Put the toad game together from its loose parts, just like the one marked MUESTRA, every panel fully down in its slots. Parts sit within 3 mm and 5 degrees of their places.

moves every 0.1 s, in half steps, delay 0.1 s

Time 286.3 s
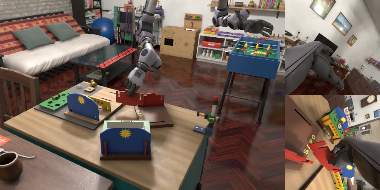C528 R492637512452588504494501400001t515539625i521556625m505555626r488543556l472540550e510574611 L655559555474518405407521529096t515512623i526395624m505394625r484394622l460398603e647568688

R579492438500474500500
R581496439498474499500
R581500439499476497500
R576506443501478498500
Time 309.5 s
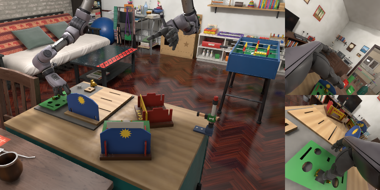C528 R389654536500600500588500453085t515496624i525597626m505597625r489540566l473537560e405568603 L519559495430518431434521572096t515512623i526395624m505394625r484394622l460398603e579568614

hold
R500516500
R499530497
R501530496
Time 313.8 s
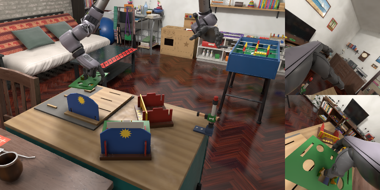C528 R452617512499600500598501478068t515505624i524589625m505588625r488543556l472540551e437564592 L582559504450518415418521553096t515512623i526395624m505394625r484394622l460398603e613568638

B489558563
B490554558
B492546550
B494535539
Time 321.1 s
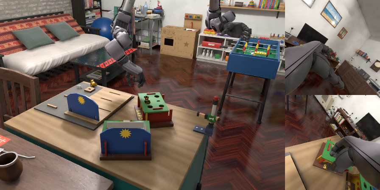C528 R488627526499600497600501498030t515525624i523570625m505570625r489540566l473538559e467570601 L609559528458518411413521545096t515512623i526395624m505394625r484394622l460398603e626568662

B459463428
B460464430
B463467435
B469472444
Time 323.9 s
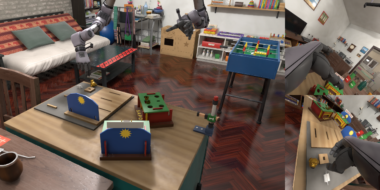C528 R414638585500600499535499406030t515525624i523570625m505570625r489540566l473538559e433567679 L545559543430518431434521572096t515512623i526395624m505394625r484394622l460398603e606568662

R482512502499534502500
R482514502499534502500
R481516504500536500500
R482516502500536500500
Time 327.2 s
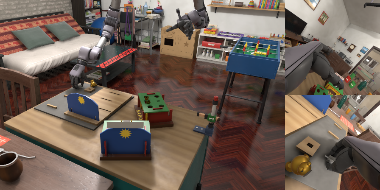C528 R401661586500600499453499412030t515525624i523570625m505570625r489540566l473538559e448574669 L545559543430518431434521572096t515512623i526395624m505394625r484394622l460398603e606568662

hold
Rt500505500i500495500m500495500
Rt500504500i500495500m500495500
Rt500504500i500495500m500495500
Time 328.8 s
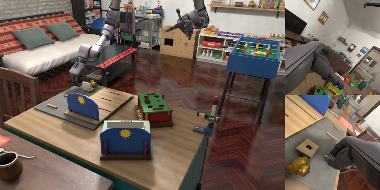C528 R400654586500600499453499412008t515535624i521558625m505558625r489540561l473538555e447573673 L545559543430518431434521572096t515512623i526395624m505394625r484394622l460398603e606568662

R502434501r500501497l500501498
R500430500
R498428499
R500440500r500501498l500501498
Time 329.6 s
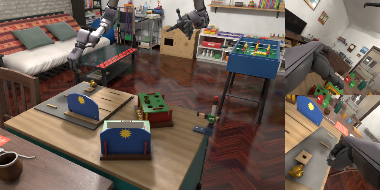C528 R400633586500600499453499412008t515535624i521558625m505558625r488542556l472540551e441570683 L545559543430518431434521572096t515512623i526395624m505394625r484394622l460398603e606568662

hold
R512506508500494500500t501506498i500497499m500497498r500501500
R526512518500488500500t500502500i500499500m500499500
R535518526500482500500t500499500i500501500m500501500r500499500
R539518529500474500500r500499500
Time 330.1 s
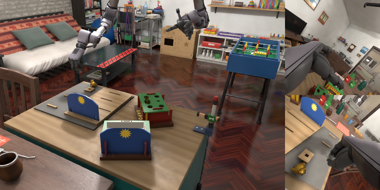C528 R403634588500600499457499409009t515535624i521559625m505558625r488543556l472540551e442569685 L545559543430518431434521572096t515512623i526395624m505394625r484394622l460398603e606568662

R541518533500470500500t500499500i500501500m500501500
R541518533500468500500t500499500i500501500m500501500
R540520530501466498500t500497500i500503500m500503500
R539520529501466498500t500493500i501507500m500507500r500499503l500499502
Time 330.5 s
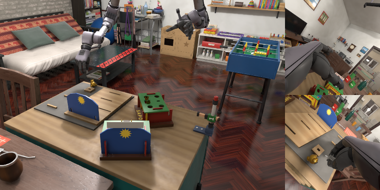C528 R413639596499600499481499402012t515533625i522560625m505560625r488542556l472540551e445567693 L545559543430518431434521572096t515512623i526395624m505394625r484394622l460398603e606568662

R537520528498468499500t500491500i501509500m500509500r500499505l500499504
R540524530498466499500i501506500r500499507l501498505
R539526532501466498500t500497500r500499506l500499505
R537528528501468498500t500499500i500501500r500500505l500499504
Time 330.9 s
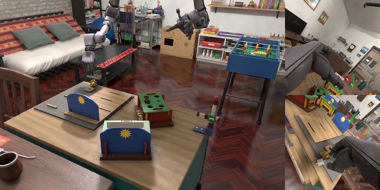C528 R422644602500600499507499400029t515525625i522569625m505569625r489540562l473538556e445566697 L545559543430518431434521572096t515512623i526395624m505394625r484394622l460398603e606568662

R534530525501472498500l500500503
R530532523501476498500
R520534516500484500500
R512530511500490500500
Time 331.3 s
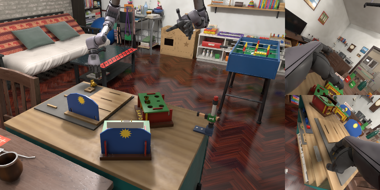C528 R428650607500600499525499403030t515524625i522569625m505569625r489540566l473538559e446566698 L545559543430518431434521572096t515512623i526395624m505394625r484394622l460398603e606568662

R507518505
hold
hold
hold
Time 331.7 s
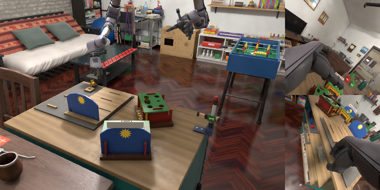C528 R430654609500600499530499405030t515524625i522569625m505569625r489540566l473538559e447567697 L545559543430518431434521572096t515512623i526395624m505394625r484394622l460398603e606568662

hold
hold
hold
hold
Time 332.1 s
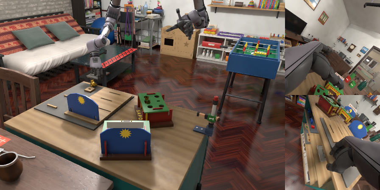C528 R430654609500600499530499405030t515524625i522569625m505569625r489540566l473538559e447567697 L545559543430518431434521572096t515512623i526395624m505394625r484394622l460398603e606568662

hold
R519504508500494500500
R538510519500486500500
R559514531500480500500
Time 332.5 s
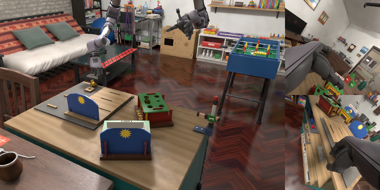C528 R433655610500600499533499406030t515524625i522569625m505569625r489540566l473538559e450567698 L545559543430518431434521572096t515512623i526395624m505394625r484394622l460398603e606568662

R570516536500476500500
R581518538500472500500
R587520543501470498500
R587520543501470498500
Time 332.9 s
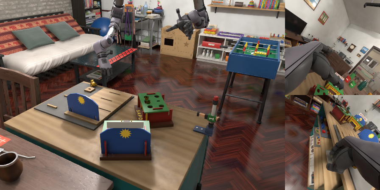C528 R449658618500600499550500414030t515524625i522569625m505569625r489540566l473538559e461567702 L545559543430518431434521572096t515512623i526395624m505394625r484394622l460398603e606568662

R586520541500470500500
R581518538500472500500
R573516535501474498500
R560512529501480498500
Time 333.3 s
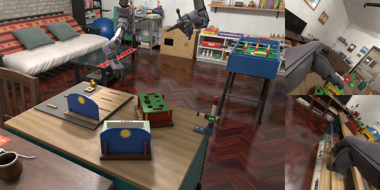C528 R467663627500600499568500427030t515524625i522569625m505569625r489540566l473538559e474566703 L545559543430518431434521572096t515512623i526395624m505394625r484394622l460398603e606568662

R547510523501484498500
R525506512501490498500
R507502505
hold
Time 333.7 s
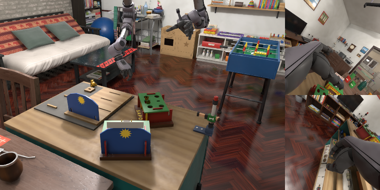C528 R475664631500600500575500434030t515524625i522569625m505569625r489540566l473538559e478566703 L545559543430518431434521572096t515512623i526395624m505394625r484394622l460398603e606568662

hold
hold
B497496503
B492488508
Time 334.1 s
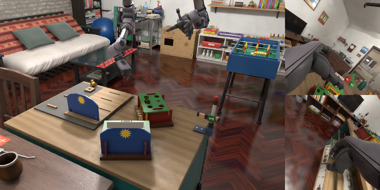C528 R475664631501600500576499434030t515524625i522569625m505569625r489540566l473538559e478566703 L546559543430518431434521572096t515512623i526395624m505394625r484394622l460398603e605568663

B486479514
B480471520
B474463525
B471457528
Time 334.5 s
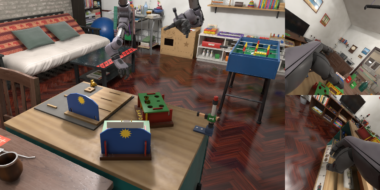C528 R467664640501600500579500439030t515524625i522569625m505569625r489540566l473538559e465566711 L542559555434518427430521568096t515512623i526395624m505394625r484394622l460398603e595568678

B468452531
B466448534
B464446535
B463445536
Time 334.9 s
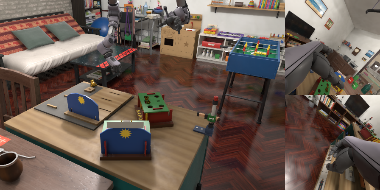C528 R450664653501600500585500447030t515524625i522569625m505569625r489540566l473538559e442566724 L534559577442518421424521561096t515512623i526395624m505394625r484394622l460398603e574568704

B463445537
B465447536
B467451532
B470455529
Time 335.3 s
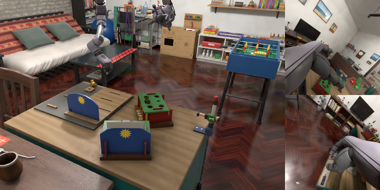C528 R431664666501600500590500457030t515524625i522569625m505569625r489540566l473538559e415566735 L523559599451518415417521552096t515512623i526395624m505394625r484394622l460398603e549568730

B474461526
B479469521
B483476517
B489484511
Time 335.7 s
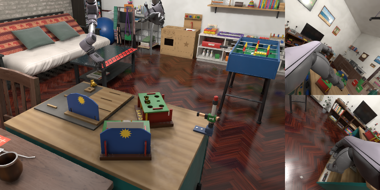C528 R419664672501600500593500463030t515524625i522569625m505569625r489540566l473538559e398566741 L514559612457518412414521546096t515512623i526395624m505394625r484394622l460398603e532568744

B495492505
hold
hold
hold
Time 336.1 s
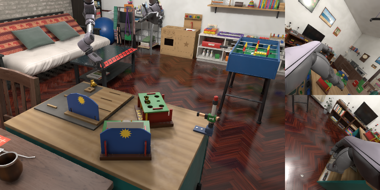C528 R417664673501600500593499464030t515524625i522569625m505569625r489540566l473538559e395566741 L513559613458518411413521545096t515512623i526395624m505394625r484394622l460398603e529568746

hold
hold
R500502500 L500502500
R500508500e500508500 L500508500e500508500
R500514500e500514500 L500514500e500516500
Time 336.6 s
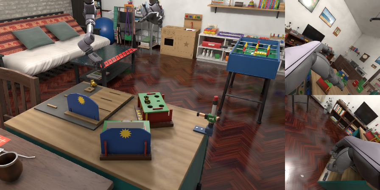C528 R417665673501600500593499464030t515524625i522569625m505569625r489540566l473538559e395566741 L513560613458518411413521545096t515512623i526395624m505394625r484394622l460398603e529568746

R500520500e499520502 L500520500e500522500
R500526500e500526500 L500524500e500526500
R500532500e500532500 L500532500e500534500
R500538500e500538500 L500538500e500538500
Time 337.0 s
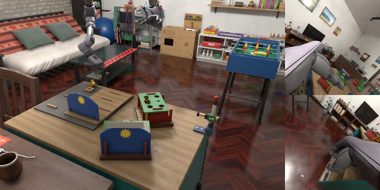C528 R417671673501600500593499464030t515524625i522569625m505569625r489540566l473538559e395572741 L513566613458518411413521545096t515512623i526395624m505394625r484394622l460398603e529574746

R500542500e500540500 L500544500e499540502
R500548500e501544496 L500550500e496540502
R500550500e501544496 L500548500e496542502
R500544500e499542497 L500542500e499540502
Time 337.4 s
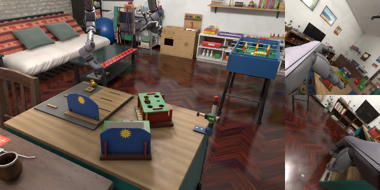C528 R417681673501600500593500464030t515524625i522569625m505569625r489540566l473538559e395582740 L513576613458518411413521545096t515512623i526395624m505394625r484394622l460398603e528583746

R500540500e500540500 L500540500e500540500
R500538500e499540502 L500540500e500540500
R500538500e500540500 L500540500e500540500
R500540500e500540500 L500540500e500540500
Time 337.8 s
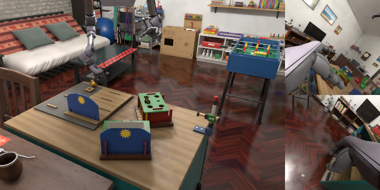C528 R417690673501600500593499464030t515524625i522569625m505569625r489540566l473538559e395590740 L513585613458518411413521545096t515512623i526395624m505394625r484394622l460398603e528592746

R500540500e500540500 L500538500e502540501
R500540500e500540500 L500540500e500540500
R500538500e500540500 L500538500e500540500
R500538500e499540502 L500538500e502540501
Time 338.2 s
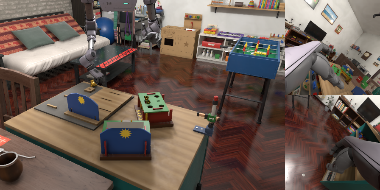C528 R417699673501600500593499464030t515524625i522569625m505569625r489540566l473538559e395599740 L513594613458518411413521545096t515512623i526395624m505394625r484394622l460398603e528601747

R500542500e500540500 L500540500e500540500
R500540500e500540500 L500540500e500540500
R500538500e499540502 L500540500e500540500
R500542500e500540500 L500542500e500540500
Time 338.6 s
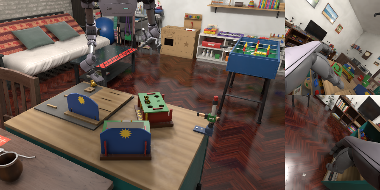C528 R417708673501600500593499464030t515524625i522569625m505569625r489540566l473538559e395608740 L513603613458518411413521545096t515512623i526395624m505394625r484394622l460398603e528610747

R500542500e500540500 L500542500e500540500
R500538500e500538500 L500538500e500538500
R500538500e500538500 L500538500e500538500
R500536500e501538503 L500536500e503538499
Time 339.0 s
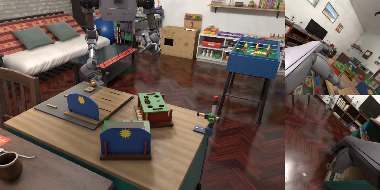C528 R417717673501600500593499464030t515524625i522569625m505569625r489540566l473538559e395617740 L513612613458518411413521545096t515512623i526395624m505394625r484394622l460398603e528618747

R500538500e500540500 L500540500e502540501
R500540500e500540500 L500540500e500540500
R500538500e500538500 L500538500e500538500
R500538500e500538500 L500538500e500538500
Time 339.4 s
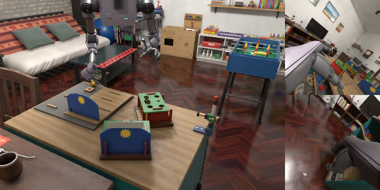C528 R417725673501600500593499464030t515524625i522569625m505569625r489540566l473538559e395624740 L513619613458518411413521545096t515512623i526395624m505394625r484394622l460398603e528625747

R500538500e499538502 L500536500e502538501
R500540500e500540500 L500540500e500540500
R500538500e499540502 L500538500e500540500
R500538500e500540500 L500538500e500540500
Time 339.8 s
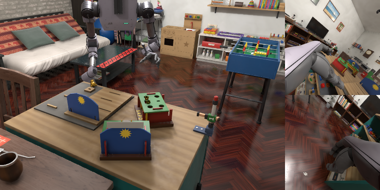C528 R417734673501600500593499464030t515524625i522569625m505569625r489540566l473538559e395635740 L513629613458518411413521545096t515512623i526395624m505394625r484394622l460398603e528636746

R500540500e500540500 L500540500e500540500
R500542500e500540500 L500542500e500540500
R500540500e500540500 L500540500e500540500
R500538500e499538502 L500538500e502540501
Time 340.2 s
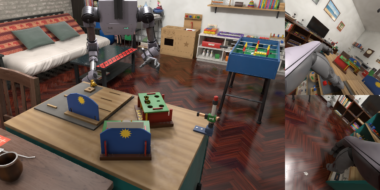C528 R417743673501600500593499464030t515524625i522569625m505569625r489540566l473538559e395643740 L513638613458518411413521545096t515512623i526395624m505394625r484394622l460398603e528645746

R500538500e500540500 L500538500e500540500
R500540500e500540500 L500540500e500540500
R500542500e500540500 L500542500e500540500
R500540500e500540500 L500540500e500540500
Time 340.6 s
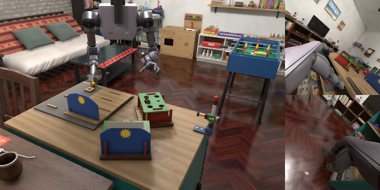C528 R417752673501600500593499464030t515524625i522569625m505569625r489540566l473538559e395652740 L513646613458518411413521545096t515512623i526395624m505394625r484394622l460398603e528654746

R500542500e500542500 L500542500e500540500
R500540500e500540500 L500540500e500542500
R500534500e501538503 L500534500e503540499
R500528500e500536507 L500528500e507540497
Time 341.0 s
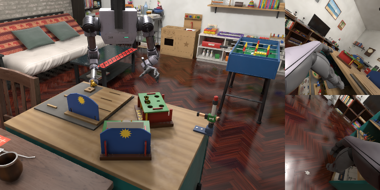C528 R417760673501600500593499464030t515524625i522569625m505569625r489540566l473538559e395661740 L513655613458518411413521545096t515512623i526395624m505394625r484394622l460398603e529663746

R500524500e501530506 L500522500e507532497
R500516500e501518503 L500516500e503520499
R500510500e500510500 L500512500e500510500
hold
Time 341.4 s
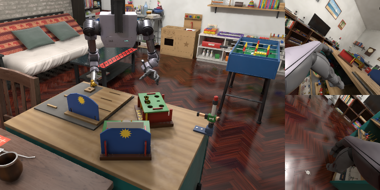C528 R417764673501600500593499464030t515524625i522569625m505569625r489540566l473538559e395665741 L513658613458518411413521545096t515512623i526395624m505394625r484394622l460398603e529667746

hold
hold
R500504500 L500504500
R500512500e500510500 L500512500e500510500
R500522500e500522500 L500522500e500522500
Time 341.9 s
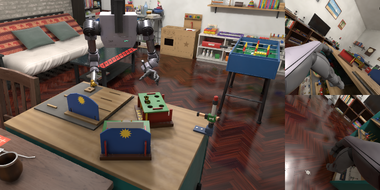C528 R417765673501600500593499464030t515524625i522569625m505569625r489540566l473538559e395667741 L513659613458518411413521545096t515512623i526395624m505394625r484394622l460398603e529668746

R500530500e500530500 L500530500e500532500
R500536500e500536500 L500536500e500536500
R500546500e499542497 L500546500e497540501
R500554500e500544493 L500552500e493542503
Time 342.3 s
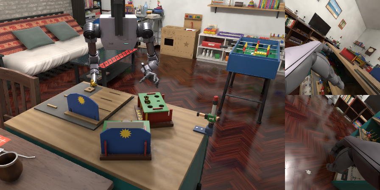C528 R417772673501600500593499464030t515524625i522569625m505569625r489540566l473538559e395675740 L513667613458518411413521545096t515512623i526395624m505394625r484394622l460398603e529676746

R500546500e499542497 L500546500e496540502
R500540500e499540502 L500540500e500540500
R500538500e499540502 L500540500e503540499
R500540500e500540500 L500540500e500540500
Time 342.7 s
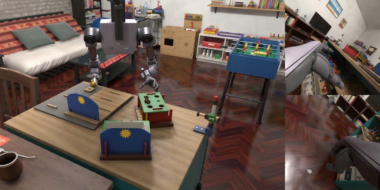C528 R417782673501600500593499464030t515524625i522569625m505569625r489540566l473538559e395684740 L513677613458518411413521545096t515512623i526395624m505394625r484394622l460398603e528685747

R500542500e500540500 L500540500e500540500
R500538500e500540500 L500538500e502540501
R500540500e500540500 L500540500e500540500
R502540501e500540500 L500540500e500540500
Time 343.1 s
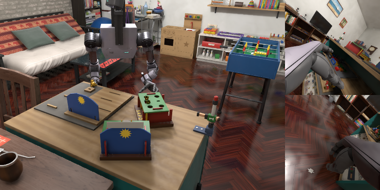C528 R417791673501600500593499464030t515524625i522569625m505569625r489540566l473538559e395693740 L513686613458518411413521545096t515512623i526395624m505394625r484394622l460398603e528694747

R500538500e500540500 L500538500e500540500
R500540500e500540500 L500540500e500540500
R500540500e500540500 L500540500e502540501
R500540500e500540500 L500540500e500540500
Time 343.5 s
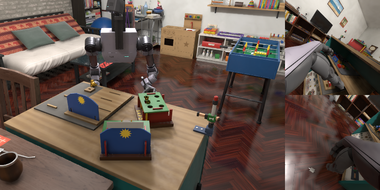C528 R417800673501600500593499464030t515524625i522569625m505569625r489540566l473538559e396702740 L513695613458518411413521545096t515512623i526395624m505394625r484394622l460398603e528703746

R500540500e500540500 L500540500e500540500
R500540500e500540500 L500540500e500540500
R500540500e500540500 L500540500e500540500
R500538500e500538500 L500538500e500538500
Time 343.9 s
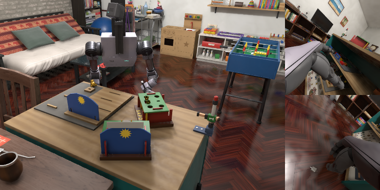C528 R417809673501600500593499464030t515524625i522569625m505569625r489540566l473538559e395711740 L513704613458518411413521545096t515512623i526395624m505394625r484394622l460398603e528712746

R500538500e500538500 L500540500e500538500
R500540500e500540500 L500540500e500540500
R500538500e499540502 L500538500e502540501
R500540500e500540500 L500540500e502540501
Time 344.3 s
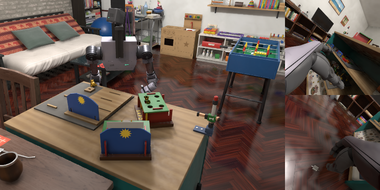C528 R417817673501600500593499464030t515524625i522569625m505569625r489540566l473538559e395717740 L513711613458518411413521545096t515512623i526395624m505394625r484394622l460398603e528718747

R500538500e499540502 L500538500e503540499
R500530500e500538507 L500530500e506540499
R500520500e500528507 L500520500e507532497
R500510500e501514503 L500510500e503514499
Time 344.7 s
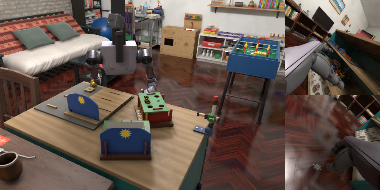C528 R417825673501600500593499464030t515524625i522569625m505569625r489540566l473538559e395726741 L513719613458518411413521545096t515512623i526395624m505394625r484394622l460398603e529728746

hold
R500502500
hold
hold
R500520500
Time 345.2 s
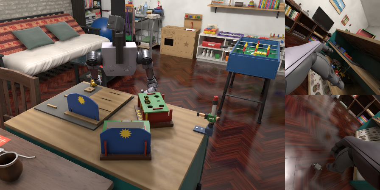C528 R417826673501600500593499464030t515524625i522569625m505569625r489540566l473538559e395727741 L513721613458518411413521545096t515512623i526395624m505394625r484394622l460398603e529729746

R502542501500502500500
R500558500500504500500
R500568500
R499570502499504502500
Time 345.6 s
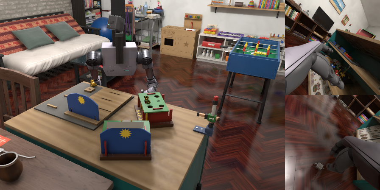C528 R417834673501600500593499462030t515524625i522569625m505569625r489540566l473538559e396730737 L513721613458518411413521545096t515512623i526395624m505394625r484394622l460398603e529729746

R501564503 L500500500
R501554503500502500500
R499538502500502500500
R500520500
